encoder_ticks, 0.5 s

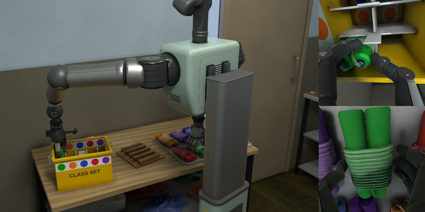R joints 66 58 -121 103 -41 -23 45, 343 -336 30, -1 -1 -100, 10 100 -1, 82, tips 0 -51 145, 23 48 146, 0 49 146, -23 49 146. L joints 89 49 -122 75 -51 6 87, 590 406 166, 10 -4 -99, -84 54 -11, 56, tips 0 6 143, 23 -26 147, 0 -69 146, -23 -67 146. Torso joints 929. Base. Camera -862 1020 963, 71 -62 -35, -66 -75 -1
2798,2703,667,3224,1579,1786,2558,82,0,-51,145,23,48,146,0,49,146,-23,49,146,3057,2604,659,2903,1465,2120,3033,56,0,6,143,23,-26,147,0,-69,146,-23,-67,146,929,0,0,2048

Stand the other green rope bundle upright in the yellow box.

2798,2704,667,3224,1579,1786,2558,68,0,-45,145,23,39,146,0,40,146,-23,39,146,3039,2589,658,2883,1474,2120,3024,42,0,-1,140,23,-26,147,0,-63,147,-23,-61,148,929,0,0,2048
